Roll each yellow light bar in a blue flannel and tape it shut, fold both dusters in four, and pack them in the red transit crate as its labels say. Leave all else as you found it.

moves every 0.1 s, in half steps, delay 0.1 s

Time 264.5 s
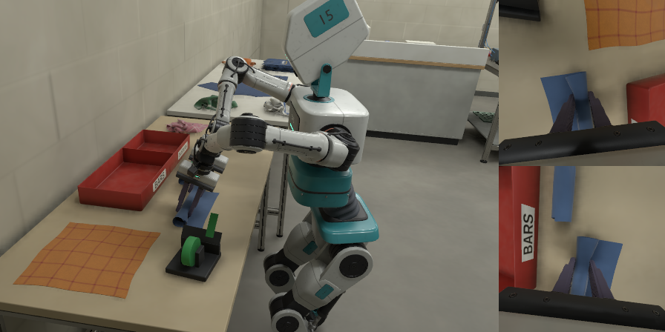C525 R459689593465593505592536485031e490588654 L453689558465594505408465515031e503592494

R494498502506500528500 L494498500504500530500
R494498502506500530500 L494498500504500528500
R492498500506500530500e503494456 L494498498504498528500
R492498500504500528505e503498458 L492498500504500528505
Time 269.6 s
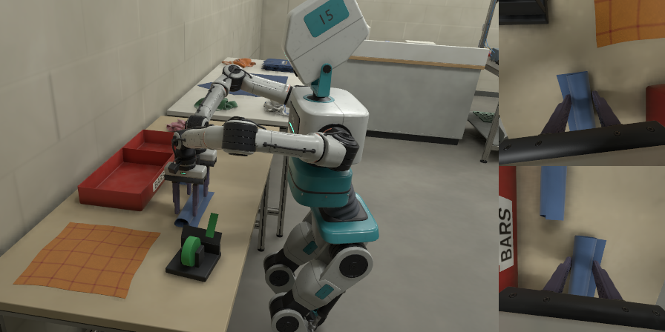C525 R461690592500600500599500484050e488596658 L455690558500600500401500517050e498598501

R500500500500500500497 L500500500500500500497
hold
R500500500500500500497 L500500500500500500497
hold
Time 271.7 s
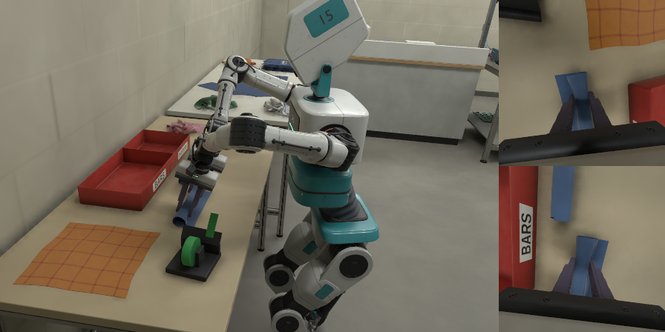C525 R459689593465593505592536485031e491585651 L453689558465593505408465515031e503591493

R492498502506500528500 L492500500504500528500
R494498502506500528500 L494498500504500528500
R494498502504500530500 L494498500504500530500
R494498500504500528505 L494498500506500528505
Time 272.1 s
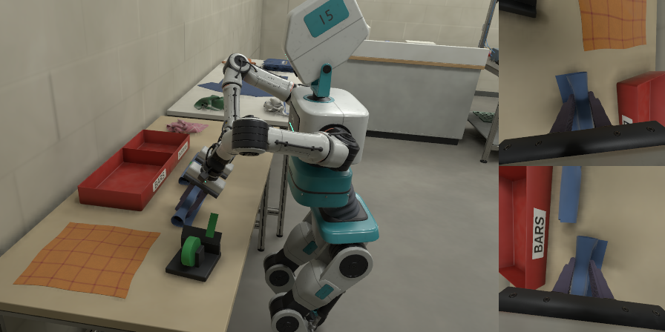C525 R457689593445583509582556487031e492584643 L452689558445583509418444513031e504595490

R496498500503500516500 L496498500503500518500e498514498
hold
hold
R502502500500500498503 L500500500500500498503
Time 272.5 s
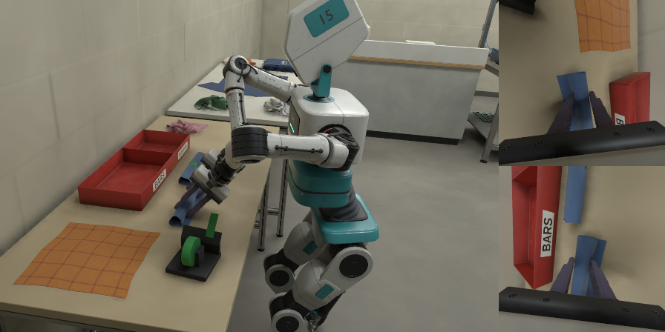C525 R456688593437577510576564488036e492584640 L451689559436576510425435512036e504597489

R508500500499500488500 L506500498497500488500e504498494
R514498499497500478504 L514498497497500476504e506496494
R516496497494500472500 L518494499496500470500e506484498
R518494497496500470504 L518492499494500470504e503474510
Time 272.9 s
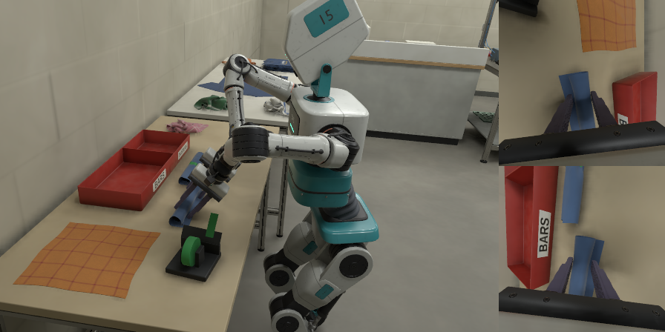C525 R459688593446583509582555487043e492583645 L453688558446584509417445513043e505595488

R518492497496500468500 L518494497494500470500e501474514
R520494497494500468504 L520494497496500468504
R522496497494500468500e498506530 L520494497496500468500
R522496497494500468503 L522496497494500468503
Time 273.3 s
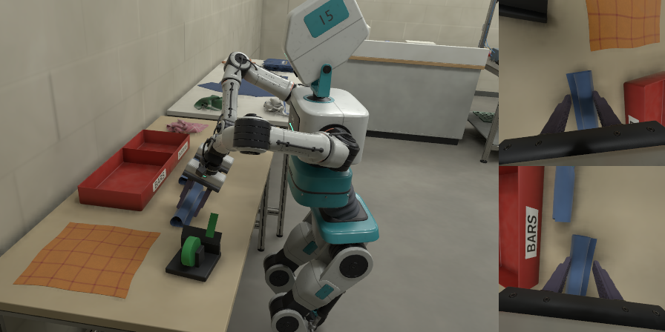C525 R463687592467594505593533485051e492584653 L457687557467594505407466515051e504591491

R520496495494500470500 L522498497494500470500
R518500497496500474500 L520500499496500474500
R512500499499500484500 L514500499499500484500
hold
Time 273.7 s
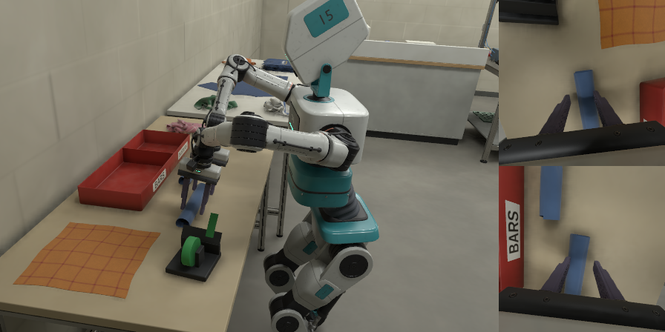C525 R467686592486599502598514485054e491587656 L461686557486599502402485516054e503592493

hold
R500500500
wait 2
R494492500 L496492500500500498500
R490486503500500498504 L490486503500500496505
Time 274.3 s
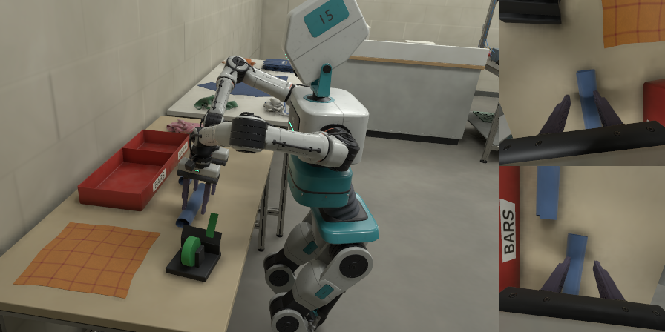C525 R467686591488599502598512485054e491587657 L462686557488599502402488516054e503592493

R482488503498502492500 L482488503498500492500
R478494503497502486507 L476494503497500488507
R478502503497500486500 L476502503497502486500
R482508503497500488500 L480508503497502488500
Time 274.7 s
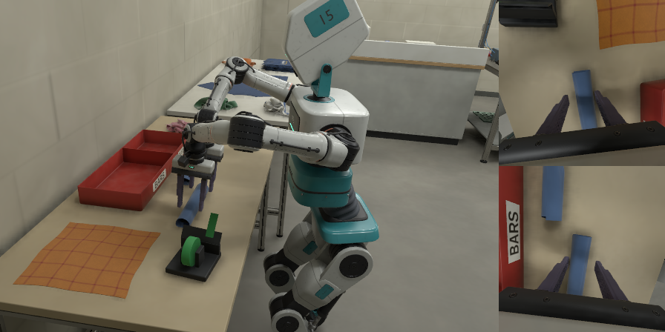C525 R463684592495600501599505484061e490591658 L457684557495600501401495516061e500594498

R488514503 L488514503500500494500
R494520500500500498500 L496520502500500498500e494508508
R500524498 L498526500e496506506
R500524500 L500524500
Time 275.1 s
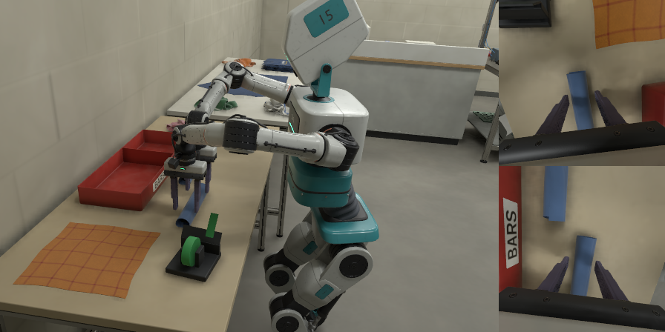C525 R461687592500600500599500484061e488595657 L455687558500600500401500517061e498597501

R500516500 L500514500
L500504500
hold
R500500500500500500497 L500500500500500500497
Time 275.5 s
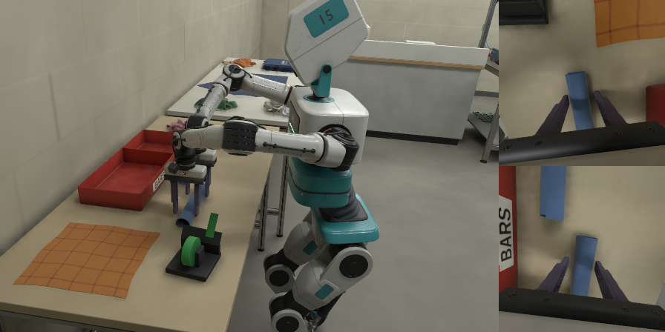C525 R461690592500600500599500484061e488596657 L455690558500600500401500517061e498598501

hold
hold
hold
R500500500500500500497
R500500500500500500497 L500500500500500500497
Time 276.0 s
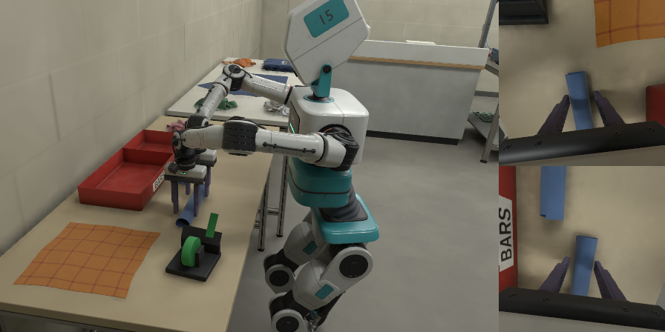C525 R461690592500600500599500484057e488596657 L455690558500600500401500517058e498598501

R500500500500500500497
R500500500500500500497 L500500500500500500497
R500500500500500500497
R500500500500500500497 L500500500500500500497
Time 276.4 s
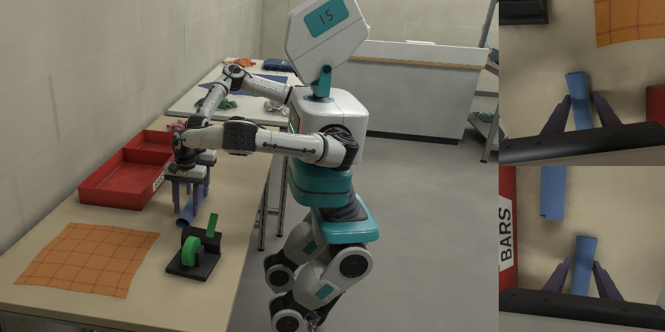C525 R461690592500600500599500484051e488596657 L455690558500600500401500517052e498598501

R500500500500500500497
R500500500500500500497 L500500500500500500497
R500500500500500500497
R500500500500500500497 L500500500500500500497
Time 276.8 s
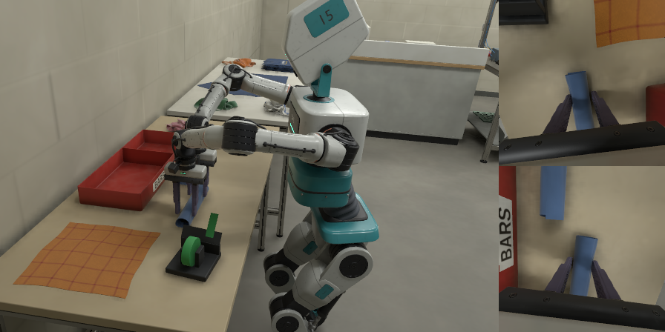C525 R461690592500600500599500484045e488596657 L455690558500600500401500517046e498598501

R500500500500500500497
R500500500500500500497 L500500500500500500497
R500500500500500500497
R500500500500500500497 L500500500500500500497
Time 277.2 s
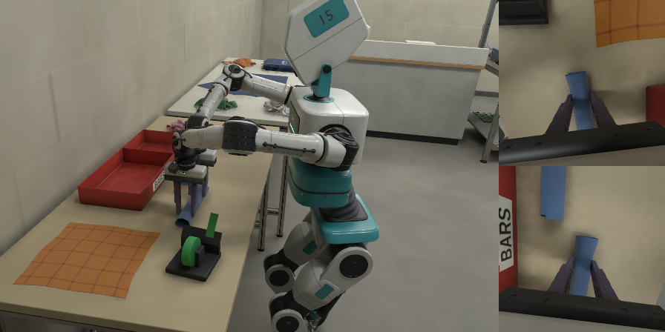C525 R461690592500600500599500484039e488596657 L455690558500600500401500517040e498598501

R500500500500500500497
R500500500500500500497 L500500500500500500497
R500500500500500500497
R500500500500500500497 L500500500500500500497
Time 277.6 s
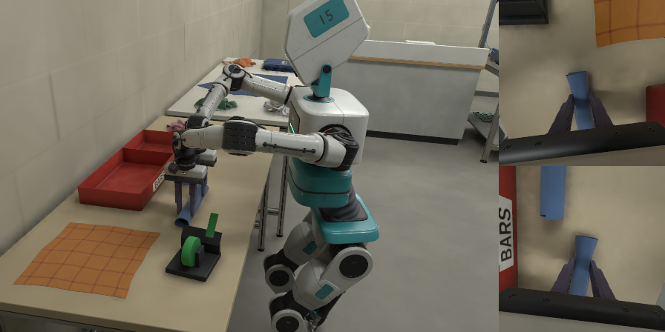C525 R461690592500600500599500484033e488596657 L455690558500600500401500517034e498598501

R500500500500500500497
R500500500500500500497 L500500500500500500497
hold
R500500500500500500497 L500500500500500500497
R500500502500500502500 L500500500500500502500
R496500502503500512500e506478494 L496500500503500514500
R494498500503500524500 L494498498503500524500
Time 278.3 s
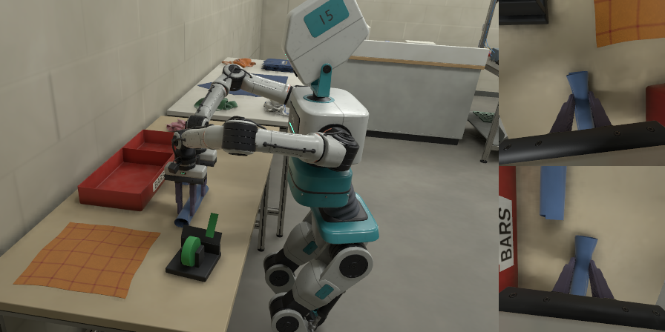C525 R461690592498600500599502483031e489594657 L455690558498600500401498517031e498597500

R494496500506500530500 L494496498504498528500
R492496502506500530500 L492498500506498530500
R492496502506500530500 L492498500506500530500
R492496500506500530500 L492496498504500530500e513482485
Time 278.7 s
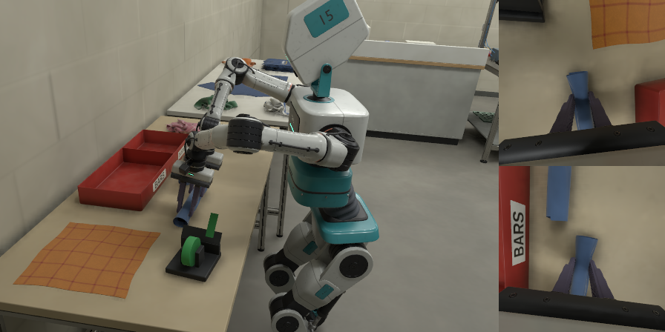C525 R459689593476597504596524484031e491586653 L454690558476597504404476515031e502593494

R492498502506500530500 L492498500504500530500e509488489
R492498502506500530500 L494498500504500530500e507496488
R494498502506500528500 L494498500504500530500
R494498502504500528500 L494498500506500530500
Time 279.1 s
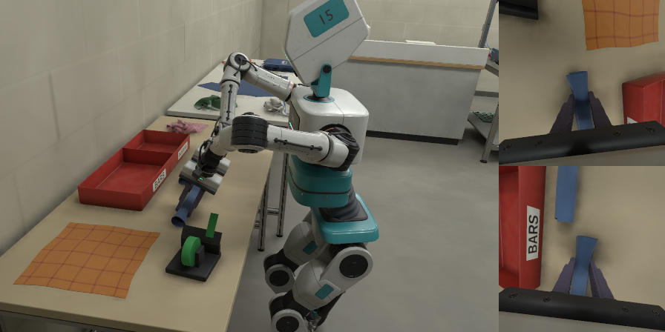C525 R458689593457590507589544486031e492583648 L452689558457590507411457515031e504591492

R494498502504500530500 L494498500506500528500
R494498502506500528505 L494498500504500528505
R496498500503500516500 L496498500501500518500
hold
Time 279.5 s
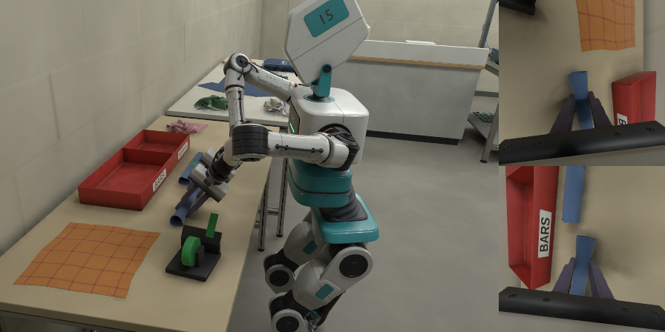C525 R457689593437577510576563488031e493583638 L451689559437577510424436512031e504597489

L498498500500500500500
R502500500500500498503 L500500500500500498503
R508500500499500490500e505490510 L506500500497500488500e502492500
R514498499497500478504 L514498499497500478504e504492500
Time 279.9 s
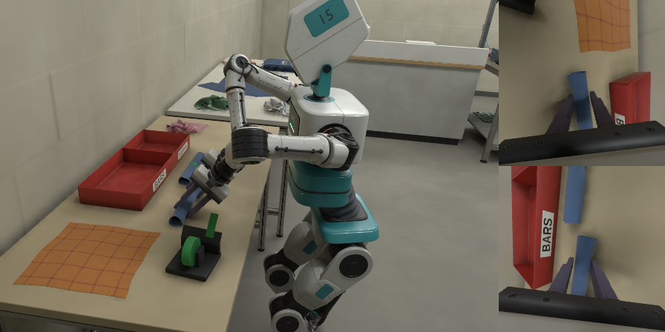C525 R457689593438578510577563488039e493582639 L451689558438578510423437512039e504597489

R516496497494502470500 L518494497496500472500e506480502
R518494497494500468504 L518492497496500468504e504470508
R520494497496500468500 L518494499494500468500
R520494497496500468504 L520494497494500468504
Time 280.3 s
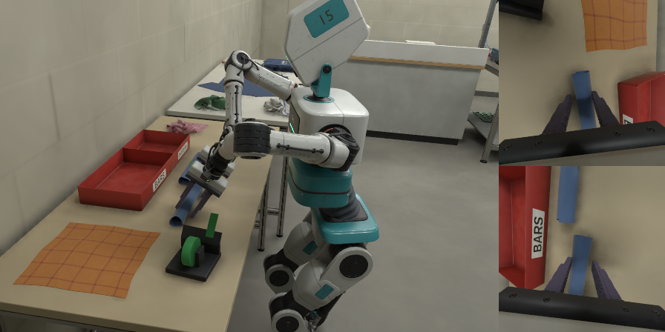C525 R460687593456590507588544486047e493581648 L455687558456590507412455514047e505592490

R520496495494500468500 L520496497496500468500
R520496497494500470503 L522496497496500468503
R522498497494500472500 L524498497494500470500
R520498497496500474500 L520500497496500474500
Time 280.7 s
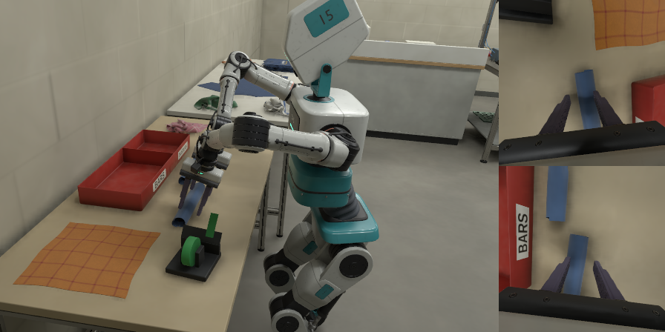C525 R465686592478598503596522484054e492585655 L459686557478598503404478515054e503591493

R512500497497500484500 L512500499499500484500
hold
hold
hold
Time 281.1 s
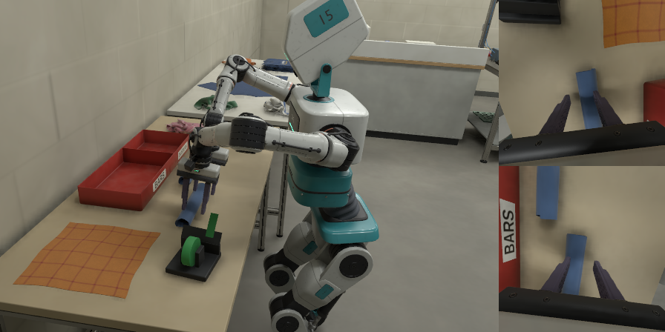C525 R467686591488599501598512484054e491587656 L462686557488599502402488516054e503592493

hold
hold
R496490498502500498500
R490484495500500496504
R481486489498500492500
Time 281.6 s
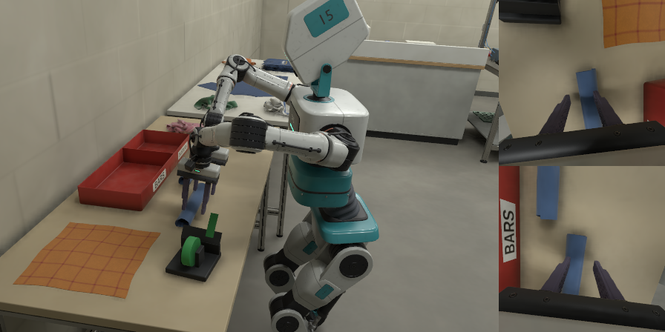C525 R467685591489599502598511484054e491587656 L462686557488599502402488516054e503592493

R477494489499500488507
R475500487499500488500e493516484
R479508489497500488500
R488516495
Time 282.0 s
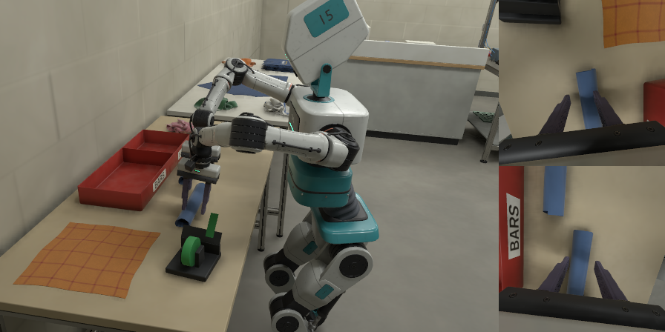C525 R462684588497600501599503484061e489591653 L462686557488599502402488516054e503592493

R494522498500502498500
R498526498
R500526500500500500500
R500516500
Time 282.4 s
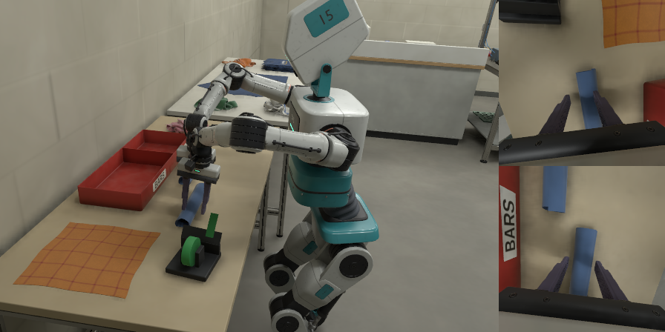C525 R461689588500600500599500483061e488595652 L462686557488599502402488516054e503592493

hold
R500500500
R500500500500500500493
hold
hold
